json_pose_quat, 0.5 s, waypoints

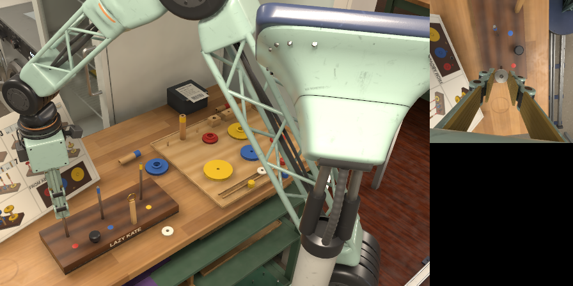R 625 357 159, 0 0 -100, -97 25 0, 32. Base. Camera -236 603 1012, 59 -52 -62, -64 -77 4
{"arm": {"position": [0.625, 0.357, 0.159], "rotation": [0.002, 0.612, -0.791, 0.001], "gripper": 0.032}, "base": [0.000, 0.000, 0.000]}

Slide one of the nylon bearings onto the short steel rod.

{"arm": {"position": [0.624, 0.357, 0.081], "gripper": 0.000}}
